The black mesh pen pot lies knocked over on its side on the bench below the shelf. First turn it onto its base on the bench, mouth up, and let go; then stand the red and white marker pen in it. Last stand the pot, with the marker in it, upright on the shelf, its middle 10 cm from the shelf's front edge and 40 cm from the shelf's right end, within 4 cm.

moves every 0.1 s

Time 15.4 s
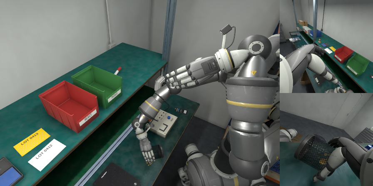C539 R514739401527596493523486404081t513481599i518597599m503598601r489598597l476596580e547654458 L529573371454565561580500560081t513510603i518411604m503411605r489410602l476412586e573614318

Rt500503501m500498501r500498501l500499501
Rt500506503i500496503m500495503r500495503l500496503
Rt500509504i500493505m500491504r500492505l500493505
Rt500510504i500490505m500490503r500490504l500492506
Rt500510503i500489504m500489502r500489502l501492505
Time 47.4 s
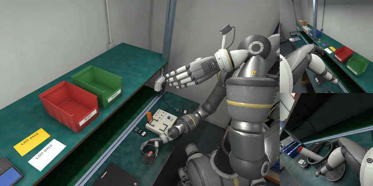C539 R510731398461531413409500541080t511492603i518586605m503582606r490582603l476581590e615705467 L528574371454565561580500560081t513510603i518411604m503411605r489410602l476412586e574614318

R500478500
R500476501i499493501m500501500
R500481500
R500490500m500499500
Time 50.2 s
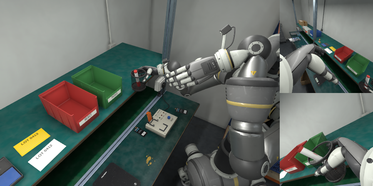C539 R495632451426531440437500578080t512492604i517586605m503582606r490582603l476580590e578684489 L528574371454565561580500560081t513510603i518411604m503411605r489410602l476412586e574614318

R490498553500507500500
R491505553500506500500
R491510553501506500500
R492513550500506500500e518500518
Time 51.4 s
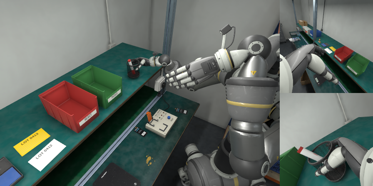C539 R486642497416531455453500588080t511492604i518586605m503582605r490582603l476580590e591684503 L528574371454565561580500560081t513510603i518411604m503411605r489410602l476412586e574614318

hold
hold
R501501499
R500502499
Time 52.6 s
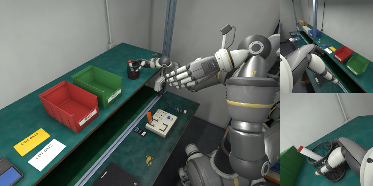C539 R486645497416531455453500588080t513492604i517587605m504582605r490582603l476580590e593686502 L529573371454565561580500560081t513510603i518411604m503411605r489410602l476412586e574614318

R499502500
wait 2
Rt500509502i500497501m500499500
Rt499500500i500501500m499500500
R499500500t500499500m500501500r500501500l500501500
Ri500501500m500501500
Rt500501500i500501500m500502500r500502500l500502499
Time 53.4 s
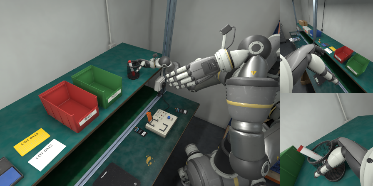C539 R486645497416531455453500588081t513489603i518589604m504584605r490583603l476580590e593686502 L528574371454565561580500560081t513510603i518411604m503411605r489410602l476412586e574614318

R501499500t500501500r500502500
R506495503t500497499i500505498m500505500r500506500l500505497e504497507
R513489507t500493496i500509494m500510497r500510497l500509495
R519483511t500491495i500509494m500512495r500510496l500514491
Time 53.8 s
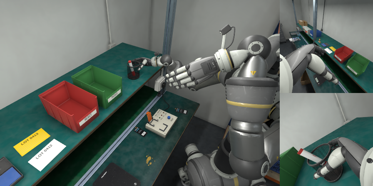C539 R490642499416531455453500588081t513485601i518595601m503591604r489591601l477585587e594685504 L528574371454565561580500560081t513510603i518411604m503411605r489410602l476412586e574614318

R523480512i500507496r500508496
R526478513t501497499i500503499r500506497
R527477514t500499500i500499501l499504497
R526478514t500501500
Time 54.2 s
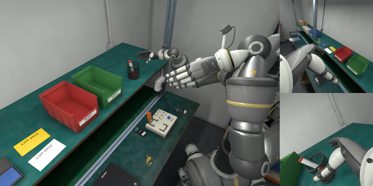C539 R500634504416531455453500588081t513481599i518599599m503597601r489598598l477594582e598682510 L528574371454565561580500560081t513510603i518411604m503411605r489410602l476412586e574614318

R524479512
R520482510
R516486509e506493510
R509492505
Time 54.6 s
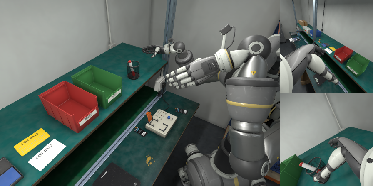C539 R509625509416531455453500588081t513482599i518597600m503598601r489598598l476595580e601679514 L528574371454565561580500560081t513510603i518411604m503411605r489410602l476412586e574614318

R503497502
hold
hold
hold
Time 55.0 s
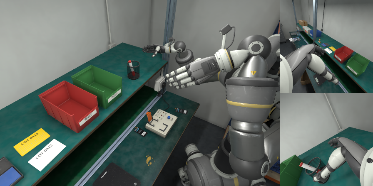C539 R509625509416531455453500588081t513482599i518597600m503598601r489598598l476595580e601679515 L528574371454565561580500560081t513510603i518411604m503411605r489410602l476412586e574614318

hold
hold
hold
hold
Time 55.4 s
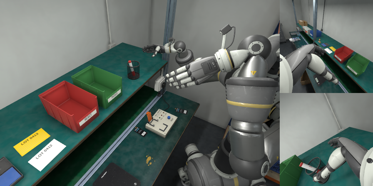C539 R509625509416531455453500588081t513482599i518597600m503598601r489598598l476595580e601679515 L528574371454565561580500560081t513510603i518411604m503411605r489410602l476412586e574614318

done
